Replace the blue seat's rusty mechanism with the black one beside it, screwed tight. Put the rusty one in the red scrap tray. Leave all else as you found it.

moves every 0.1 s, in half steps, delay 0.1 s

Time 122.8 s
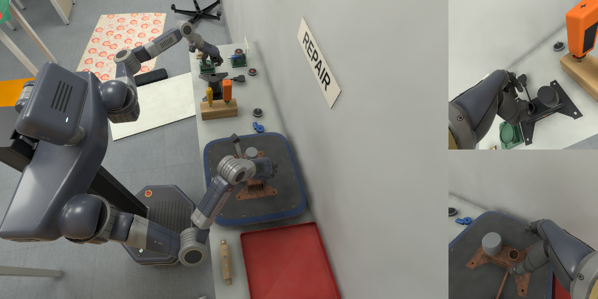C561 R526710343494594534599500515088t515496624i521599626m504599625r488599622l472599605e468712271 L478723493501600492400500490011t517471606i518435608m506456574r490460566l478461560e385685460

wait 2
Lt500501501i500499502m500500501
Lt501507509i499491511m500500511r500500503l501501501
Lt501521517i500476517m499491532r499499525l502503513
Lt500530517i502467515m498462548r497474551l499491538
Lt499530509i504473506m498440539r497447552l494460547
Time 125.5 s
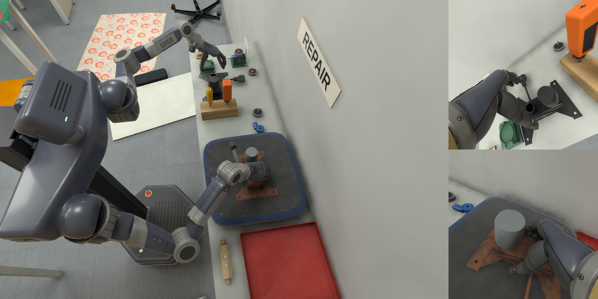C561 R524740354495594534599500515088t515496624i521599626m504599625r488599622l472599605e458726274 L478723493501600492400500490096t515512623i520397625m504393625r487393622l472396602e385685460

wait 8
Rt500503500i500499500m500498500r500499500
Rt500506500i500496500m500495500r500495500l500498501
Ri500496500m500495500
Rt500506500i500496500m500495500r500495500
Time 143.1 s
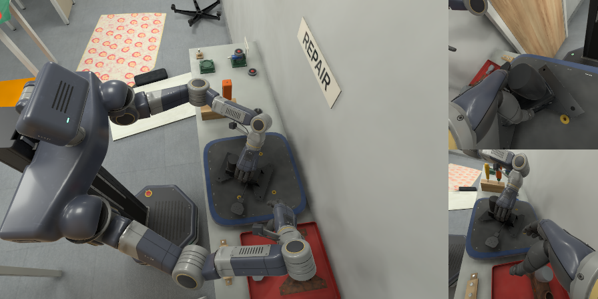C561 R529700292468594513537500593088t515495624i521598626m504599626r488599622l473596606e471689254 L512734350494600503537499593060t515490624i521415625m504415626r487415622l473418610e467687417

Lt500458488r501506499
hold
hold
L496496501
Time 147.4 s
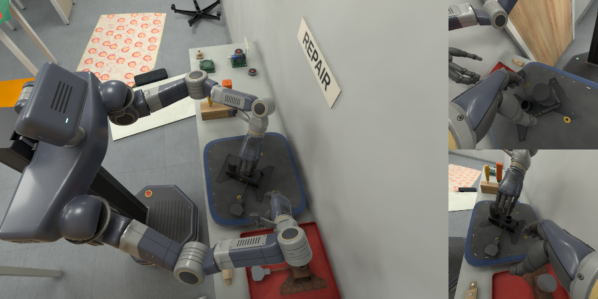C561 R528700303468594513537500593088t515495624i521598626m504599626r488599622l473596606e473693260 L513711352494600502526499597088t515505624i521402625m504401625r488401621l472404607e465676421

R482500595 L494452544501466498500e472474548
R486500592 L495458549501466498500e468480549
R489500582 L494464551501466498500e463482549
R490502570 L493466554500466500500e465484544
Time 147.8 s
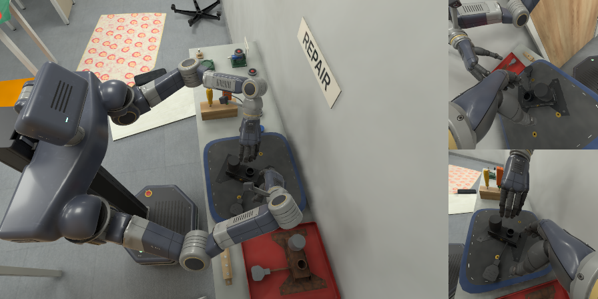C561 R524700324468594512537500593088t515495624i521598626m504599626r488599622l473596606e474695269 L512701362495600502500498600088t515505624i521402625m504401625r488401621l472404607e458670433

R492504558500498500500 L494466553501466498500e461484542
R494510551 L492468552501468498500e460484540
R493520548 L493468550501468498500e462480534
R493534550 L493468550501466498500
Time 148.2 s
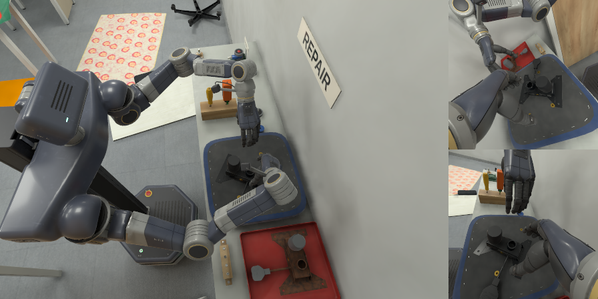C561 R523702337468594512536501593088t515495624i521598626m504599626r488599622l473596606e475695276 L511693375496600501474498597088t515505624i521402625m504401625r488401621l472404607e448666442

R492538546 L494468551501466498500
R492530531 L494468551501466498500e467496525
R495518517 L493466550501466498500e470502522
L492468552500466500500e475512519
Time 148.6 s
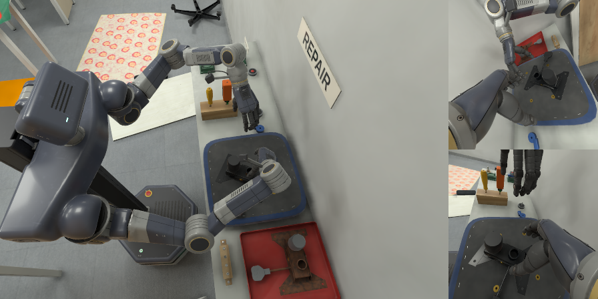C561 R522710346468594512536501593088t515495624i521598626m504599626r488599622l473596606e474699279 L511686386498600500449499586088t515505624i521402625m504401625r488401621l472404607e440665449

L493472550500466500500e476512517
L494478546501468498500e474502515
L493488542501468498500e477508514
L494500538501466498500e481518513
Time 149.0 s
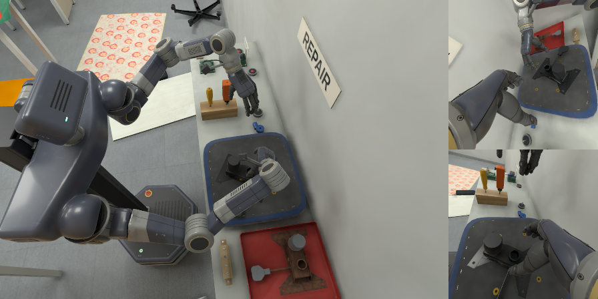C561 R522710346468594512536500593088t515495624i521598626m504599626r488599622l473596606e474699279 L509681397499600499429500570088t515505624i521402625m504401625r488401621l472404607e434667453

L495514530503470499500e479512512
L496524518503476499500
L498528508500484500500
L497524501
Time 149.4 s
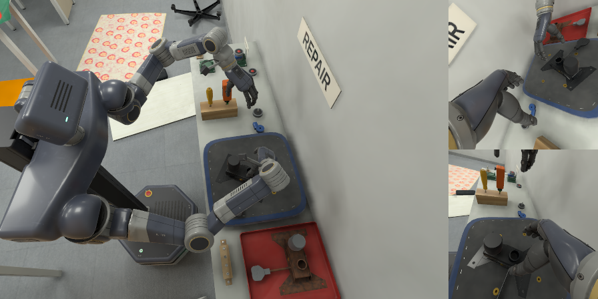C561 R522710346468594512536500593088t515495624i521598626m504599626r488599622l473596606e474699279 L509685404500600500416500554088t515505624i521402625m504401625r488401621l472404607e429670455

L496518499
hold
hold
hold
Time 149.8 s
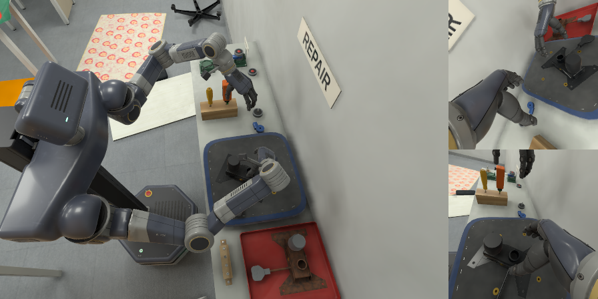C561 R522710346468594512536500593088t515495624i521598626m504599626r488599622l473596606e474699279 L509688404500600499415500552088t515505624i521402625m504401625r488401621l472404607e428671456

hold
hold
R499500497 L499498497
R499500496
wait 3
R494514500
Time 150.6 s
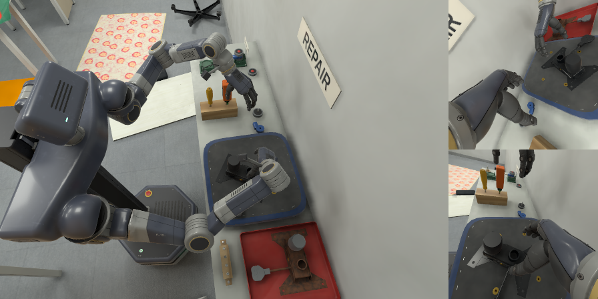C561 R522710346468594512536500593088t515495624i521598626m504599626r488599622l473596606e474699279 L509688404500600499415500553088t515505624i521402625m504401625r488401621l472404607e429671456

R489530503
R484544505 L499500497
R481554507
R479556506503500499500
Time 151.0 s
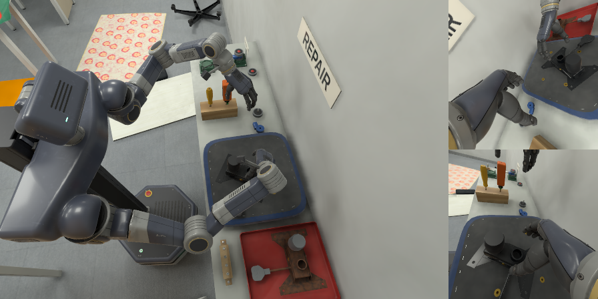C561 R520718347468594512536500593088t515495624i521598626m504599626r488599622l473596606e471706279 L509688404500600499415500553088t515505624i521402625m504401625r488401621l472404607e429671456

R480552504
R482550505
R482548505
R482546505
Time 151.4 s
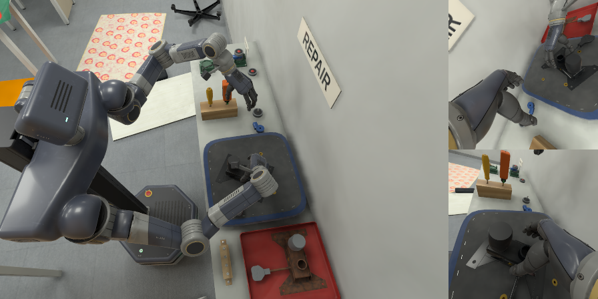C561 R516730349468594513536499593088t515495624i521598626m504599626r488599622l473596606e467715278 L509688404500600499415500553088t515505624i521402625m504401625r488401621l472404607e429671456

R484540503
R487532502
R489524501
R494512500
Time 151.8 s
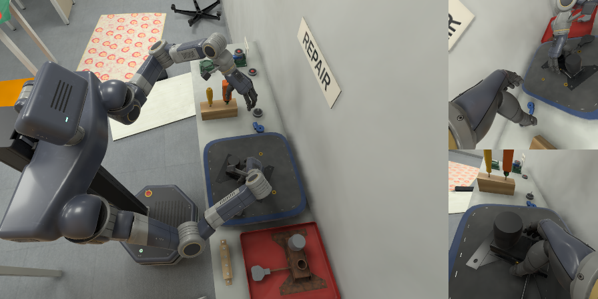C561 R513739350468594513536499593088t515495624i521598626m504599626r488599622l473596606e463720277 L509688404500600499415500553088t515505624i521402625m504401625r488401621l472404607e429671455

hold
hold
Rt500506501i500497500m500497500r500496500l500496502
Ri500496500m500496500r500495500l500495502
Ri500496500m500496500l500495502
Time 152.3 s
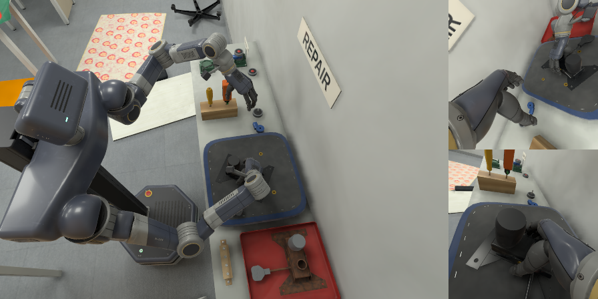C561 R513740350468594513536499593084t515497624i521596626m504597626r488597622l473594607e463720277 L509688404500600499415500553088t515505624i521402625m504401625r488401621l472404607e429671455

Rt500503500i500496500m500496500r500495500l499495501
Rt500502500i500496500m500496500r500495500l499499500
Rt500502500i500496500m500496500r500495500l499501500
R497500497t500502500i500496500m500495500r500495500
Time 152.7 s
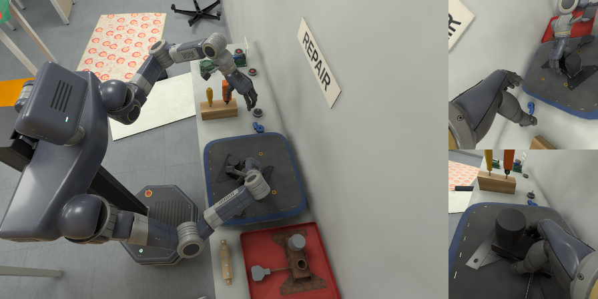C561 R513739351468594513536499593075t515502625i521591626m504592626r488591622l473588609e463720278 L509689404500600499415500553088t515505624i521402625m504401625r488401621l472404607e429671456

Rt500502500i500496500m500495500r500495500
Rt500502500i500496500m500495500r500495500
Rt500502500i500496500m500495500r500495500
Rt500502500i500496500m500495500r500495500
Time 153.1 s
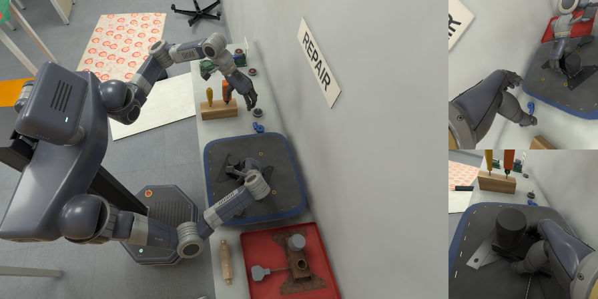C561 R513740350468594513536499593067t515504625i521586626m504587626r488585622l472591609e463720277 L509688404500600499415500553088t515505624i521402625m504401625r488401621l472404607e429671455

Rt500502500i500496500m500495500r500495500
Rt500502500i500501500m500499500r500501500
Rt500505500i500497500m500498499r500499500
Rt501522498i500489499m500494498r500497500l500499500
Rt502537494i500480497m500489497r500495500l500498501
Rt503540492i499478497m500487498r500494499
Rt503542490i499476496m500485497r500494499
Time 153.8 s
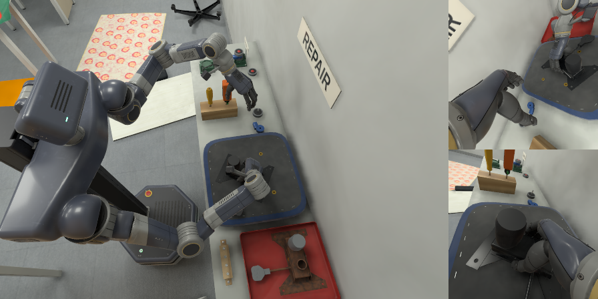C561 R513740350468594513535499594059t515508625i521583625m504583625r488583621l472589609e463720277 L509688404500600499415500553088t515505624i521402625m504401625r488401621l472404607e429671455

Rr500493499
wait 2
R499482497
R499468497500502500500
R498454499501504498500
R498446499501508498500
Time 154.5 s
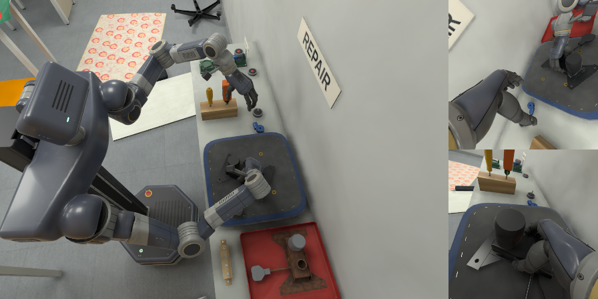C561 R513736350468594513537500593060t515508625i520583625m504583625r487582621l472589609e464719277 L510689404499600499415500553088t515505624i521402625m504401625r488401621l472404607e429671455

R501434498500516500500e511478491
R505434497500524500500e511480491
R509448499500528500500e506488494 L497498497
R511466499499530502500e501496496
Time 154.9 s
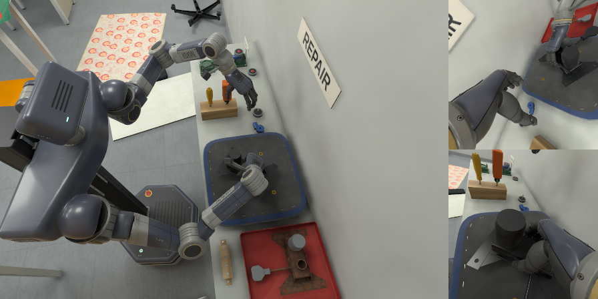C561 R514726351471594518552500586060t515508625i520583625m504583625r487582621l472589609e465717276 L509688404500600499415500553088t515505624i521402625m504401625r488401621l472404607e429671456

R511476499500532500500e497502497
R510484501500532500500e495506496
R510488501500532500500e495506496
R511488499498532499500e496506499
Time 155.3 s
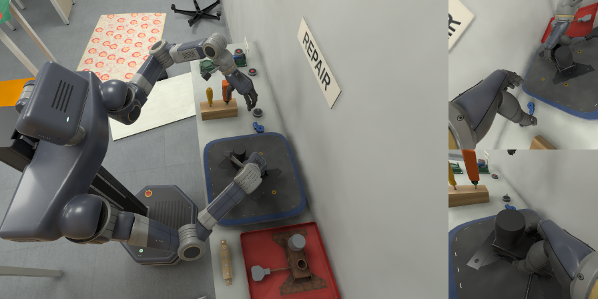C561 R517724352476594525571499570060t515508625i520583625m504583625r487582621l472589609e464719275 L509689404499600499415500553088t515505624i521402625m504401625r488401621l472404607e429671456

R511488499498532499500e497504501
R510490501500530500500e497502501
R510490501500530500500e499500504
R508490501500532500500e500500506
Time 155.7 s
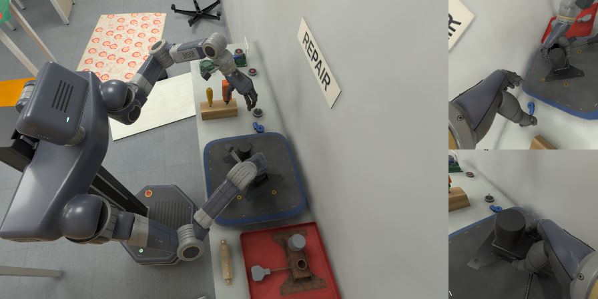C561 R521724352483594529586499551060t515508625i520583625m504583625r487582621l472589609e463720275 L509688404499600499415500553088t515505624i521402625m504401625r488401621l472404607e429671456

R508492501500532500500e499502508
R508498501500532500500e498504508
R509512499499532502500e493508508
R506522500499530502500e489514507
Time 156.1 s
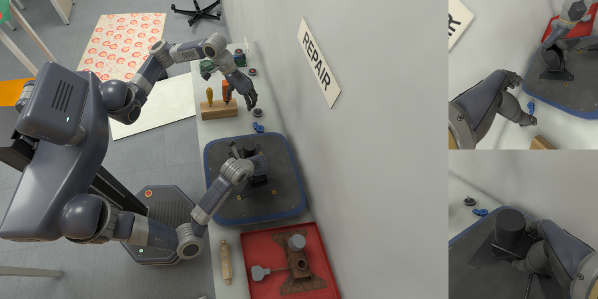C561 R523726353491594533596499528060t515508625i520583625m504583625r487582621l472589609e461722277 L509688404499600499415500553088t515505624i521402625m504401625r488401621l472404607e429671456

R503528499498524499500e486516504
R499530497498516499500e485518501
R499520496500508500500e490512499
R497508497e496506499
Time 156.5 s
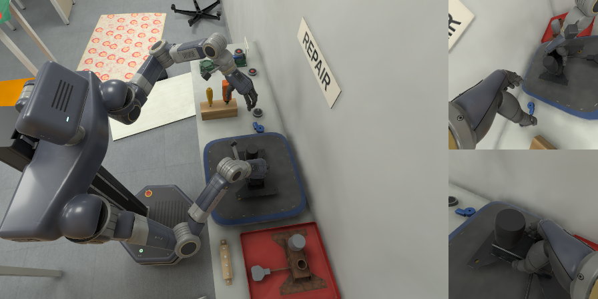C561 R524735353495594533599499515060t515508625i520583625m504583625r487582621l472589609e458726278 L509689404499600499415500553088t515505624i521402625m504401625r488401621l472404607e429671456

R497498495e501500498
R497496497e501498498
Re503496499
hold
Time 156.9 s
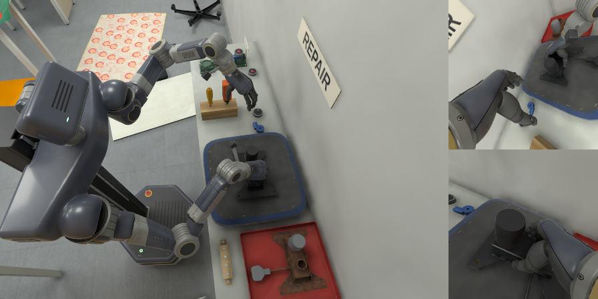C561 R524736353496594533599499515060t515508625i520583625m504583625r487582621l472589609e457727278 L509688404499600499415500553088t515505624i521402625m504401625r488401621l472404607e429671456

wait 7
R497488497
Rt502542490m501486498l500499500
R497488497
hold
Rl500499500
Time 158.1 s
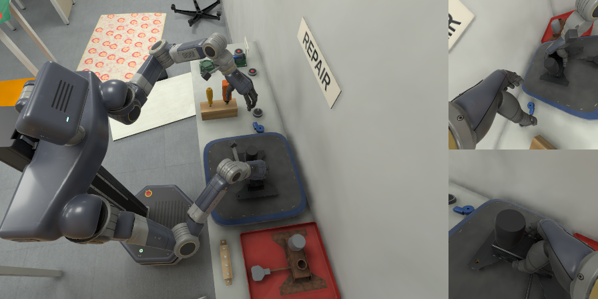C561 R524736353495594533599499515060t513508625i520582625m504583626r487583621l472588609e457727278 L509689404499600499415500553088t515505624i521402625m504401625r488401621l472404607e429671456

hold
R497494497500498500500
R496500499500496500500t504542490i500477496l500498500
R496504499
R497502497
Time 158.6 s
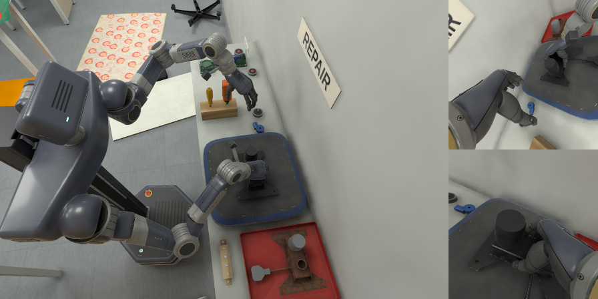C561 R524738354495594533599499517060t513508625i520582625m504583626r487583621l473585609e457728278 L509689404499600499415500553088t515505624i521402625m504401625r488401621l472404607e429671456

R497500495
R497498495
Rl500499500
R497492497
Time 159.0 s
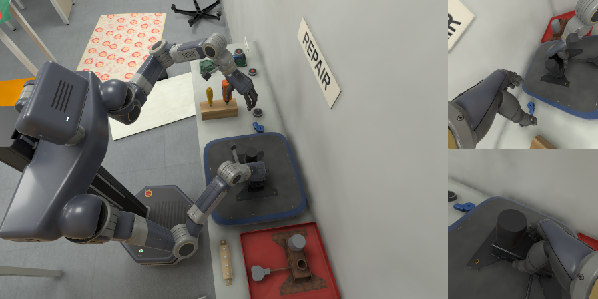C561 R524739354495594533599500517060t514508625i520583625m504583626r487583622l473584609e456728278 L509688404500600499415500553088t515505624i521402625m504401625r488401621l472404607e429671456

hold
hold
R499492497500498500500
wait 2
R497490497
hold
R496490499
hold
